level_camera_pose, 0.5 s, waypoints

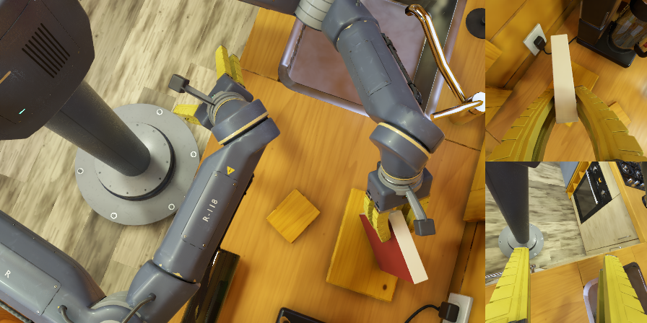R -62 817 309, -33 73 60, 60 -33 73, 110. L 295 824 30, 18 83 -52, -95 0 -32, 25. Camera 1002, 2 98 18, 100 -2 0
R484704327467573560560467573110 L574706258518583448405500468025

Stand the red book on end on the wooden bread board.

L574709257519580443405500468002
